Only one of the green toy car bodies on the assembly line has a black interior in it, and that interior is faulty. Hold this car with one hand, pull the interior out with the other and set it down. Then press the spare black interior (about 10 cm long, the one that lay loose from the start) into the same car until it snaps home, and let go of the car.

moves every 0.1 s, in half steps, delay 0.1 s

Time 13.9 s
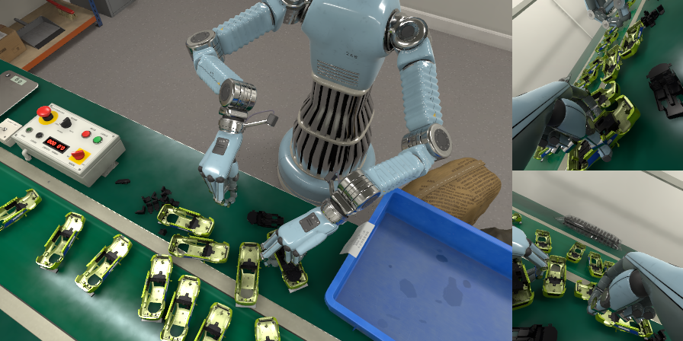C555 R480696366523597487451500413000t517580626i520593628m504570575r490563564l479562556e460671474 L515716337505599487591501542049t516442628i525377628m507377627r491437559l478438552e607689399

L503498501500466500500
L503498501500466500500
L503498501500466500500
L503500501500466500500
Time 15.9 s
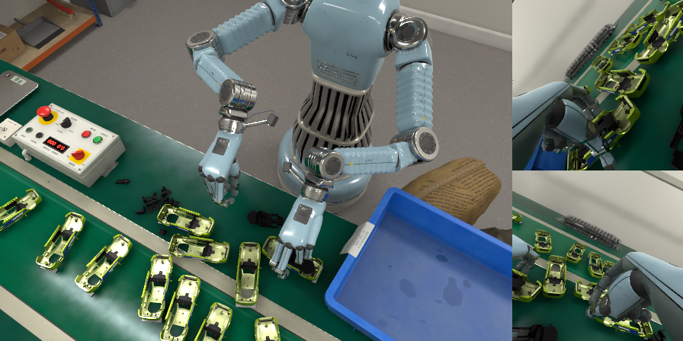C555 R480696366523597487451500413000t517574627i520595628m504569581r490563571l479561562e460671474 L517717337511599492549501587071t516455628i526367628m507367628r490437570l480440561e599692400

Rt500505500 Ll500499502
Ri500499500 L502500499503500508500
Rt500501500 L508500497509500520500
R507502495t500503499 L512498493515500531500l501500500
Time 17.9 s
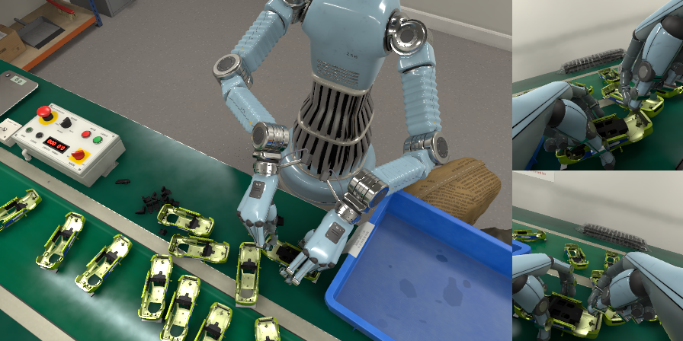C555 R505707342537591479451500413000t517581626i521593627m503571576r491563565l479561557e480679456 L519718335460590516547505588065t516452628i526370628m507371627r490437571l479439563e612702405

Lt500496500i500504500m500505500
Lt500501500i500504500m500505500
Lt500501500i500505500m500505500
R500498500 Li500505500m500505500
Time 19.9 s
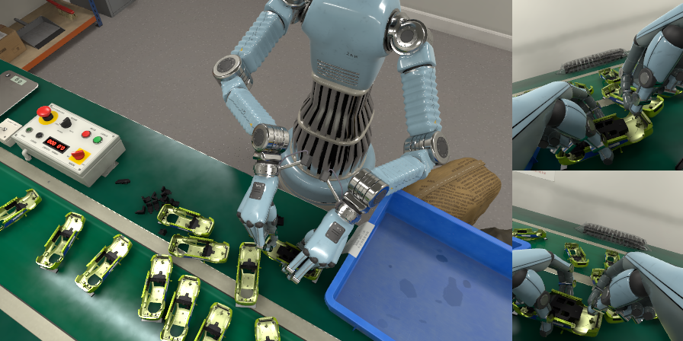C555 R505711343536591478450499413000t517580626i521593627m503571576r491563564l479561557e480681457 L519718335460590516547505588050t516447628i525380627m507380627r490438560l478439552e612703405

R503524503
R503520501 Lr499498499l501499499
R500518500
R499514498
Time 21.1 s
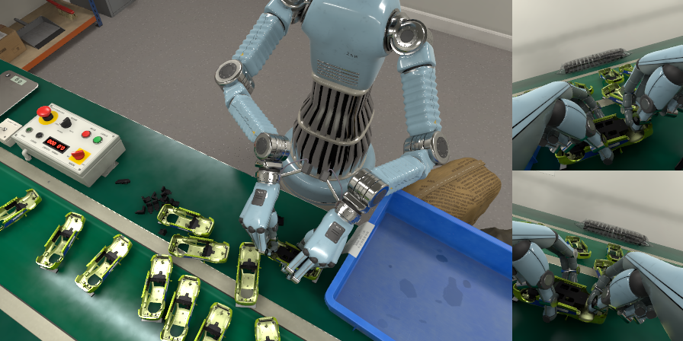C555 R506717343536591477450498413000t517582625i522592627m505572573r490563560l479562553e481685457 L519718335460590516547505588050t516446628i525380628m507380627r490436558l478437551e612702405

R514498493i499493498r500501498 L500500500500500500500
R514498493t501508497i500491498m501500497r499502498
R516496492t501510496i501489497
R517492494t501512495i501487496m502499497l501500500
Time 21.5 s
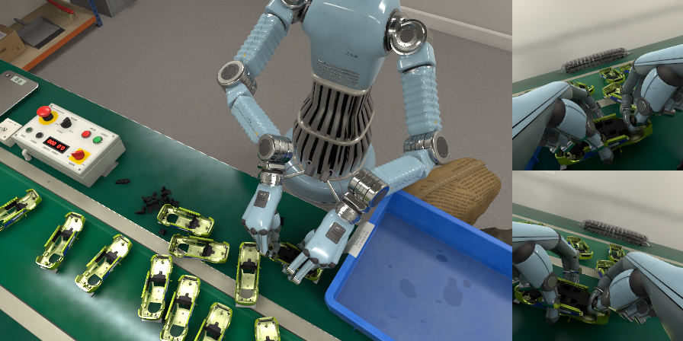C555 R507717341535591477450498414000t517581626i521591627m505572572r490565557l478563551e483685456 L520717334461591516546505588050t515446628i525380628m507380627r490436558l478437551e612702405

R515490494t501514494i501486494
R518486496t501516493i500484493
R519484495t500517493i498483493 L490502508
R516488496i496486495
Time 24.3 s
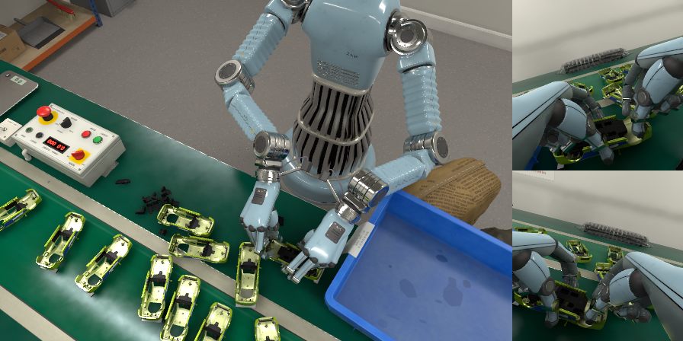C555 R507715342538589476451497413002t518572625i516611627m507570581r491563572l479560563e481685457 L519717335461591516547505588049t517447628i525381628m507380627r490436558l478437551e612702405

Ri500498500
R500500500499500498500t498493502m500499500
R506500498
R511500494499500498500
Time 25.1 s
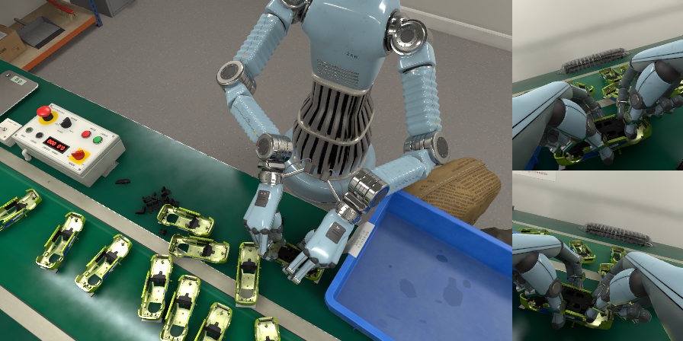C555 R509715341540588475451498413003t517569626i516609627m507569582r491563572l479560563e482685456 L520717335461591516547505588049t517447628i525381628m507380627r490436558l478437551e612702405

L499500503
hold
R503500501497500499500
R504502501495500498500
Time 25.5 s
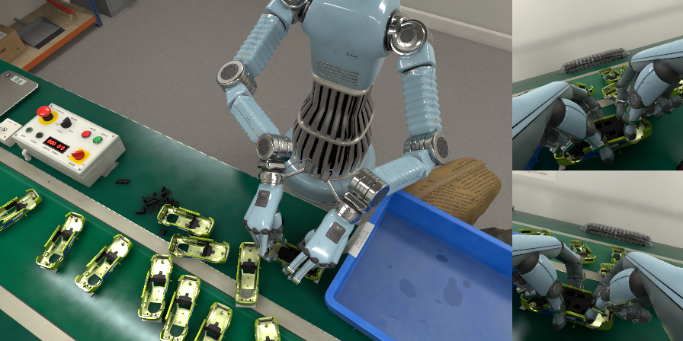C555 R509715341540588474451497413005t518568626i516610627m506569582r491563572l479560563e482685456 L520717335461591516547505588049t517447628i525381628m507380627r490436558l478437551e612702405

R504504499494498496500t499500500
R504502499495498498500i500499500
Rt499500500i500498500m501500499r500500499l501500499 Lt500484499i499512498
Rt500503499i501495499m501499496r500500496l501500497
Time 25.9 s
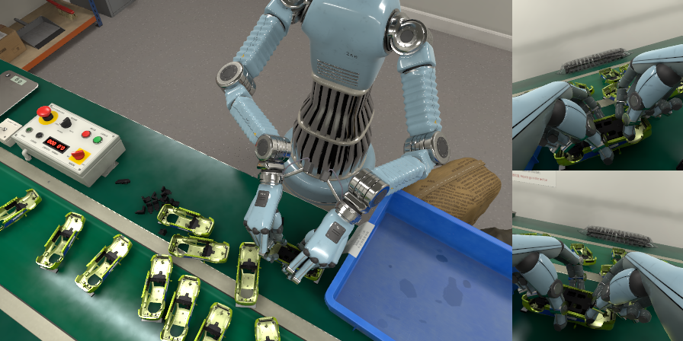C555 R509715340541587472451495413005t517568626i516610627m506569582r491563572l479560563e482687457 L520717335461591516547505588049t516446628i525381628m507380627r490436558l478437551e612702405

Ri501495499l501500496 L496502501
Rt499503500i500495500m501499496r500500496l501500496
Ri500496500m500499496r499500496l501500496
R502496499r499500496
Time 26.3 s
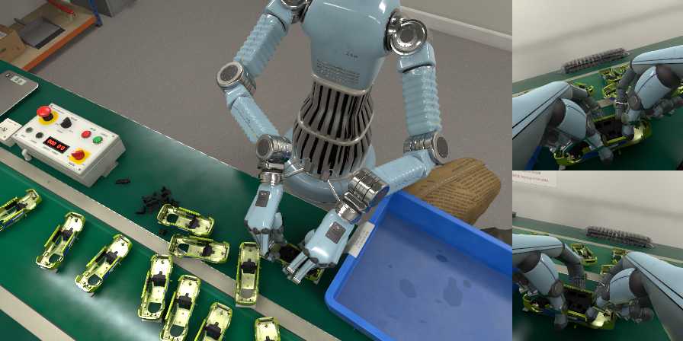C555 R510716340541587472451495413001t517570626i516607627m507569579r491563567l480560558e482687457 L520717335461591516547505588049t515446628i525381628m507380627r490436558l478437551e612702405

R502490499t499504501i501495499m500499496r499500496l501500497
R504486499r500500496l500500497 L499502503
R506486498m501499496r500500496l500500497
R507488495m501499496r500500496l500500497
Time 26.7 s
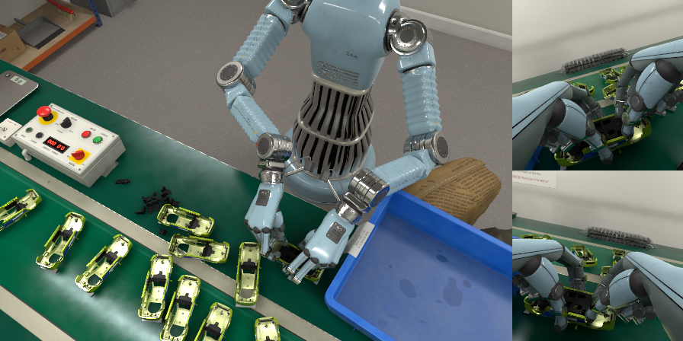C555 R510714340542587472451495413000t517571628i516606627m506564580r491562562l479561554e482686457 L520717334461591516547505588049t515446628i525380628m507380628r490436558l478437551e613702405

R509488495m502499496l501501497
R511486494m502500495r499501498
R509488495
R509492495m502500494r499502499l500501499 L497502503
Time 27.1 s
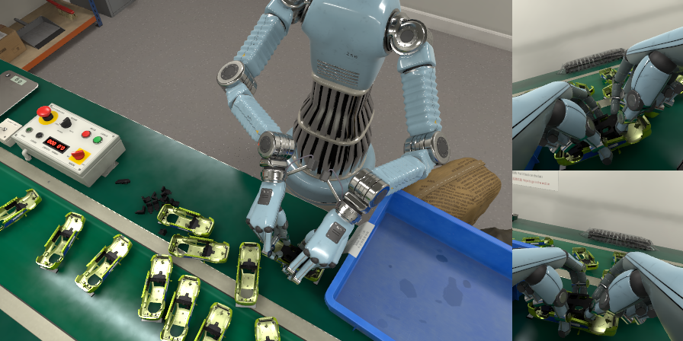C555 R512711339542587472451495413000t518571628i516607627m506561580r490563559l479562552e483685456 L520717335461591516547505588049t515446628i525380628m507380628r490436558l478437551e612702405

R505494496i500496500m502501494
R504496499r500502499
Rl501500500
Ri501495499
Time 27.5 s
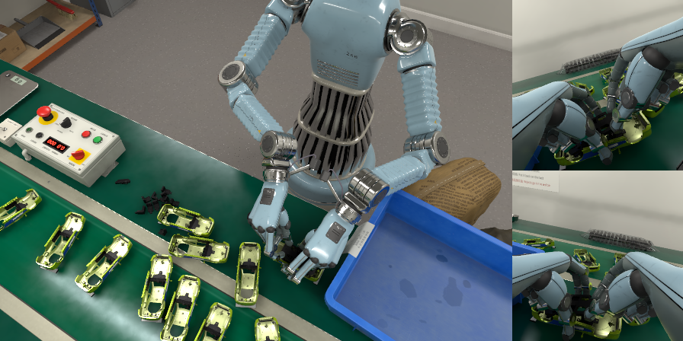C555 R512710339542586472451495413000t518571628i516607627m506560580r490564558l478563551e483684455 L520717335461591516547505588049t515446628i525380628m507380628r490436558l478437551e612702405

hold
R500500500t498505499i502493499
R497496503t498508498i502490498
R495490504
R495484504t498506498i501492499
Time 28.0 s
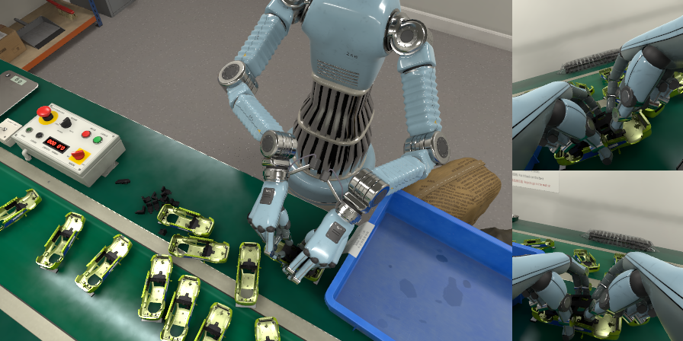C555 R512710339542586472451495413000t518572628i517606627m506561580r490564558l478563551e483684455 L520717335461591516547505588049t515446628i525380628m507380628r490436558l478437551e612702405

R495476504t497503499i500495500r499501499
R491470505i500496500r499500500
R484466510m502501495
R473466519
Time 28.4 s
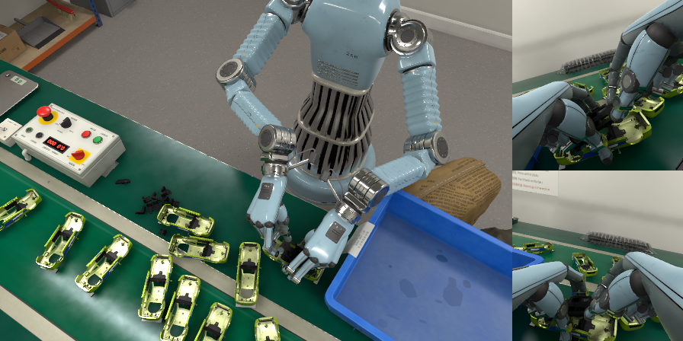C555 R511705340542586472451495413000t518572628i516607628m506561580r490565558l478562551e482682456 L520717335461591516547505588049t515446628i525380628m507380628r490436558l478437551e612702405

R465468521e468482518
R468478518e472484517
R480486514
R490492508 L500502500
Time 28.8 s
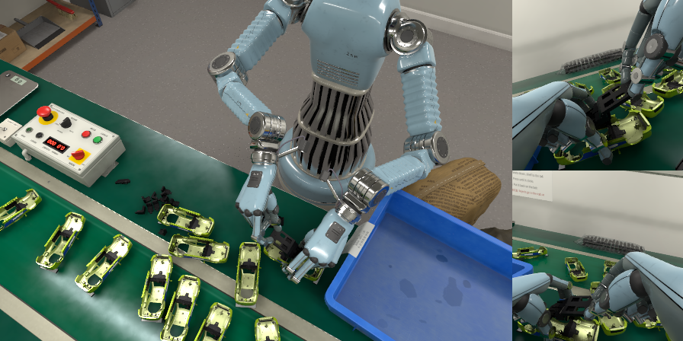C555 R505699344541586472451495413000t518572628i516607628m506561580r490564558l478562551e476679459 L519717335461591516547505588049t515446628i525380628m507380628r490436558l478437551e612702405

Ri501495499
Lt502484499
R500500500
R495500504
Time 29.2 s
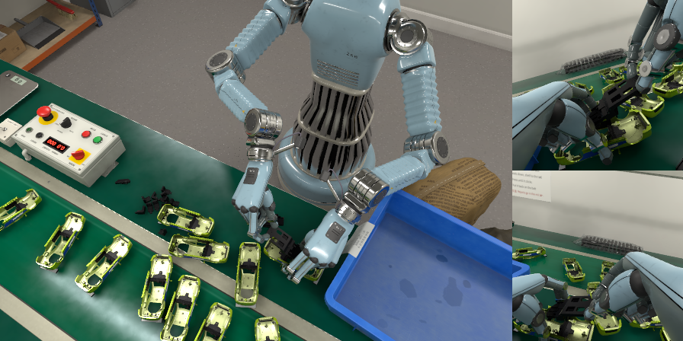C555 R503698345542586472451495413000t518572628i516607628m506561580r490564558l478562551e475679460 L519717335461591516547505588049t515446628i525380628m507380628r490436558l478437551e612702405

R481502518
R465502532503500501500
R446504550
R433506561503500501500t497504499i501494499
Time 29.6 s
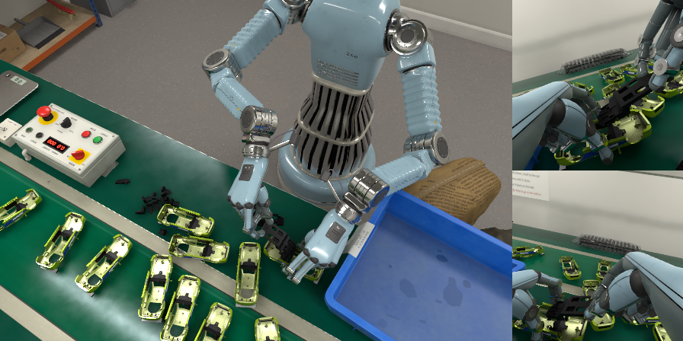C555 R498698350541587472451495413000t518572628i516607628m506561580r490564558l478562551e468680466 L520717335461590516547505588049t516446628i525380628m507380628r490436558l478437551e612702405

R428506565505500502500t497505498i501493499
R428506565t497506498i501492499e449492565
R428504565504500501500t497507498i502491499e451488571
R428506565504500501500i502490498e458490571
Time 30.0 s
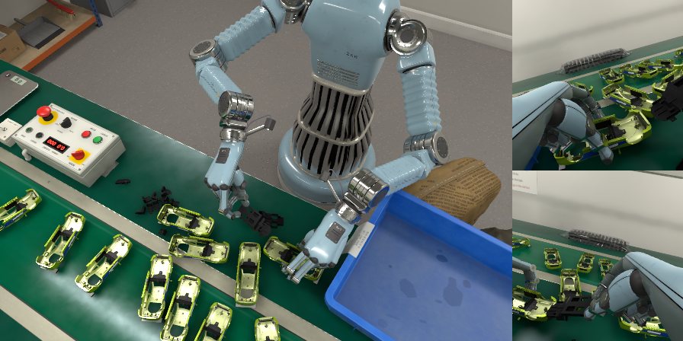C555 R484700362540588474451496413000t518572628i516607628m506561580r490564558l478562551e460680477 L520717335461590516547505588049t516446628i525380628m507380628r490436558l478437551e612702405

R428506565505500502500t497508498i502489498
R429506567r500501499
R429504567503498501500i501490498
R428506565505498502500t497509497m501499495
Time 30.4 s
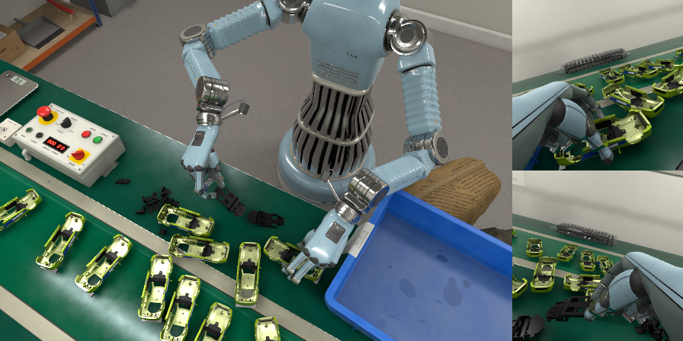C555 R466701379538589476450498413000t518571628i517606628m506562579r490565558l478562551e450677497 L520717335461590516547505588049t516446628i525380628m507380628r490436558l478437551e612702405

R429508562505500502500
R432510559t497508497i501491498
R436518553503500501500t497506498i501493499e490482559
R441526547i501492499
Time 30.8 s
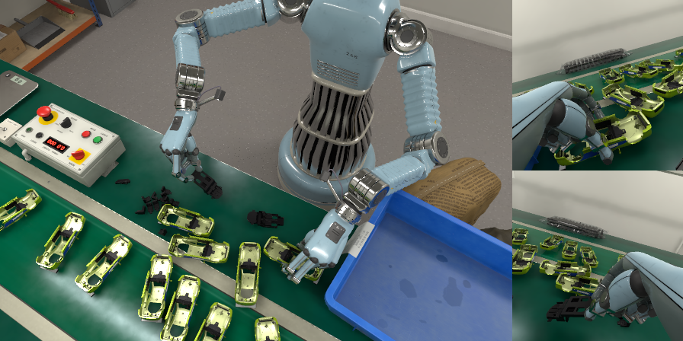C555 R451703392537590478451499413000t518572628i516606628m506560579r490565557l478562551e446674512 L519717335461590516547505588049t516446628i525380628m507380628r490436558l478437551e612702405

R445532541t497507498i502490498
R453532534t497508498i502489498
R462526525
R474518516i501490498
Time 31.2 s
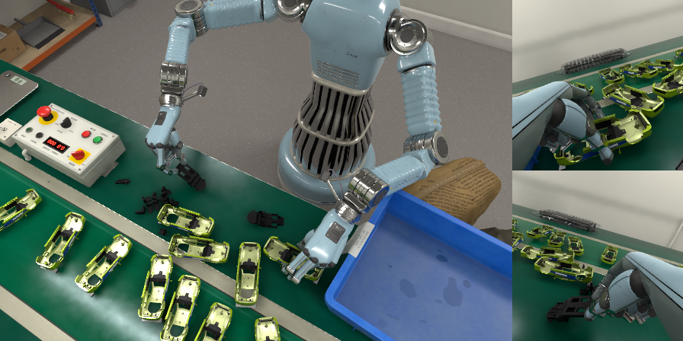C555 R439710401537591479451500413000t517571629i517606628m506561579r490565557l478562551e446674519 L519717335461591516547505588049t516446628i525380628m507380628r490436558l478437551e612702405

R486508509t498509497i501491498
hold
Rt498505498i501494499l500500499
Rt498503499i501496499
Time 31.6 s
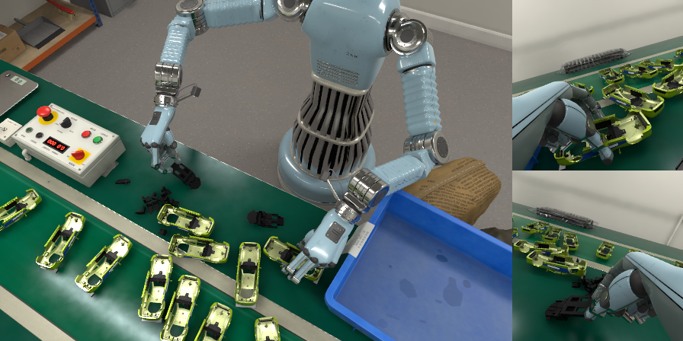C555 R437712402537591479451500413000t517572628i516606628m506560579r490565557l478562551e446674520 L519717335461591516547505588049t516446628i525380628m507380628r490436558l478437551e612702405

R502502499t498502499i501497499m502502496r500500501l501500500
R502510499m502503497r500499502l501500502
R500518500t498501499r500499503l502499503
R500522500t497500500i500496500m502504498r500499503l501499503
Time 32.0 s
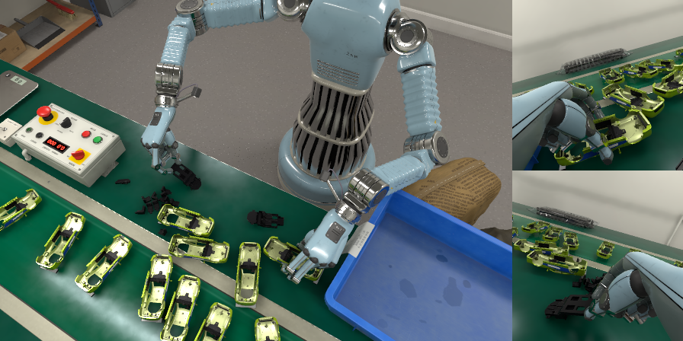C555 R437713402537591479451500413000t519572628i516608628m506559579r490564559l478562552e446675520 L519717335461591516547505588049t516446628i525380628m507380628r490436558l478437551e612702405

R500520500m502505498r500500503l501499503
R500520500m502505499r500500503
R500522500
R501522502l501500501
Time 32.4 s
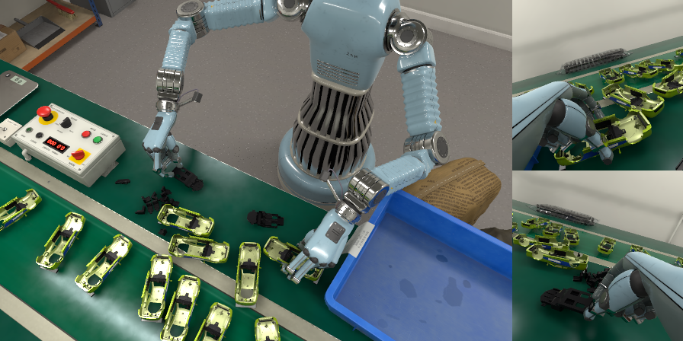C555 R437718402537591479451500413000t519572628i516607628m506561579r491564563l479561555e447677520 L519717335461591516547505588049t516446628i525380628m507380628r490436558l478437551e612702405

R501518502t498501500i501498500m501502500
R500510500t499500500i500499500m500501500l500500499
Rt500498498i500502500m500499500r500500499l500500499
Rt500495499i500504500m500499500
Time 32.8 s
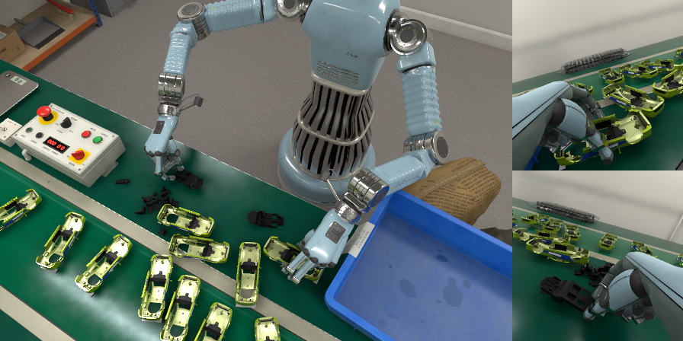C555 R437721402537591479451500413000t519571629i516608628m506562580r491564563l479561556e447678520 L519717335461591516547505588049t516446628i525380628m507380628r490436558l478437551e612702405

Rt499491500i500505500
Rt499495500
Rt499499500m501503500r500499504l501500502
Rt498501499r500498505l500501503
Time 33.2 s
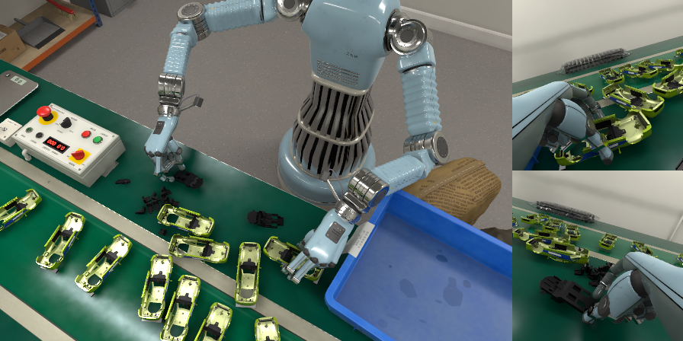C555 R437721402537591479451500413008t519563629i516613628m506562580r491564562l478561555e447678520 L519717335461591516547505588049t516446628i525380628m507380628r490436558l478437551e612702405

Rt498505498m501502500r500498505l501501504
Rt498501498i500500499m501502500r500499504
Rm501502500r500500503l501500502
Rm501502501l501500502
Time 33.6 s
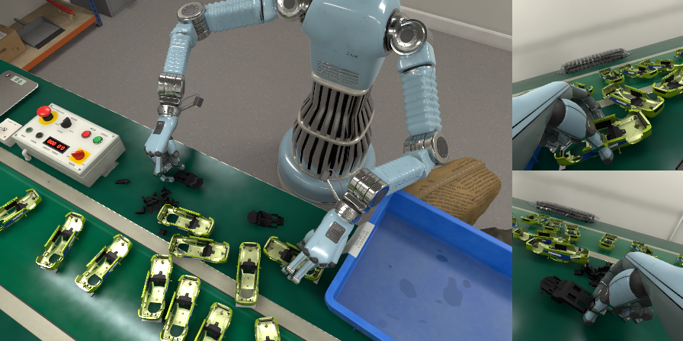C555 R437721402537591479451500413008t517565627i516613628m507566580r491562569l479562559e447678520 L519717335461591516547505588049t516446628i525380628m507380628r490436558l478437551e612702405

Rm500502501r500501502
Rm500502502
Rl501499501
hold
Rt499499500l501499501
R500494500
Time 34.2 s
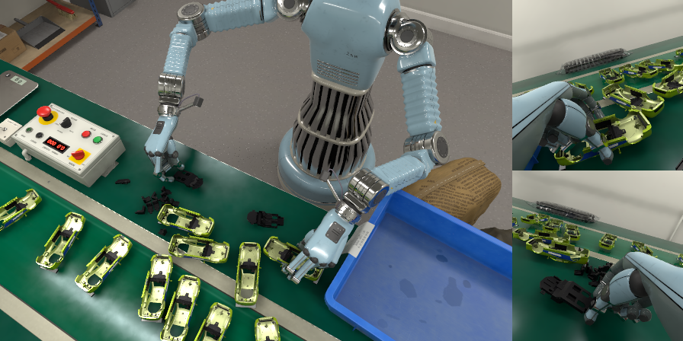C555 R437721402537591479451500413008t517566627i516613627m507569581r491562571l480561562e447678520 L519717335461591516547505588049t516446628i525380628m507380628r490436558l478437551e612702405

R502480499503500503500
R504462499505500507500t499499500m500500501
R506440498507500512500r499501500
R518434491508498516500t499501499i500499500m499500501
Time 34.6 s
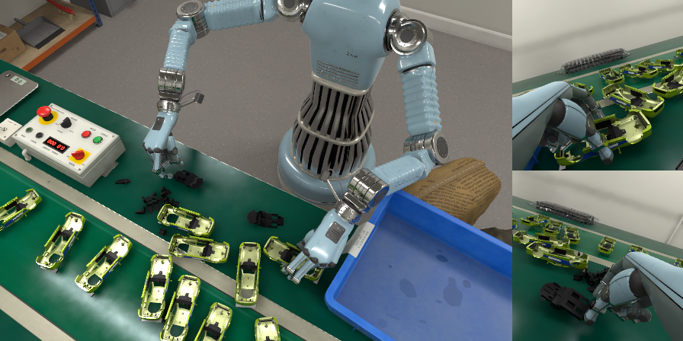C555 R437713402532593482451500413009t517565627i516613627m507569581r491562571l480561562e446674519 L519717335461591516547505588049t516446628i525380628m507380628r490436558l478437551e612702405

R546448475512494521500t500502499i501497500m500500498r499501498l500500498
R573470461515490524500t499500500i501499500m500500501r500501500l501500500e503486437
R589488452513486525500t499499500i500499500l501500501e507496427
R595500450513486523500r500500501e513506421
